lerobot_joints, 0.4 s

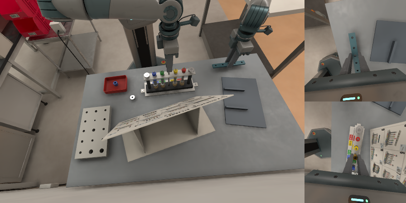R joints 118 13 -105 89 -63 83 -6, 598 -3 171, 0 0 -100, 97 -25 0, 16. L joints 97 55 -95 103 94 -89 -57, 596 349 36, -1 0 -100, 97 -25 -1, 23. Torso joints 575. Camera 992 -161 659, -47 6 -88, 32 94 -10
{"right_j1.pos": 117.5, "right_j2.pos": 13.5, "right_j3.pos": -105.4, "right_j4.pos": 88.5, "right_j5.pos": -63.0, "right_j6.pos": 83.2, "right_j7.pos": -5.7, "right_grip.pos": 13, "left_j1.pos": 96.9, "left_j2.pos": 55.2, "left_j3.pos": -95.4, "left_j4.pos": 102.6, "left_j5.pos": 93.9, "left_j6.pos": -89.5, "left_j7.pos": -57.3, "left_grip.pos": 18, "t1.pos": 574.6}

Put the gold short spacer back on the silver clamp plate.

{"right_j1.pos": 117.0, "right_j2.pos": 13.5, "right_j3.pos": -105.7, "right_j4.pos": 89.0, "right_j5.pos": -63.6, "right_j6.pos": 82.6, "right_j7.pos": -5.4, "right_grip.pos": 0, "left_j1.pos": 96.9, "left_j2.pos": 55.2, "left_j3.pos": -95.4, "left_j4.pos": 102.6, "left_j5.pos": 93.9, "left_j6.pos": -89.5, "left_j7.pos": -57.3, "left_grip.pos": 10, "t1.pos": 574.6}
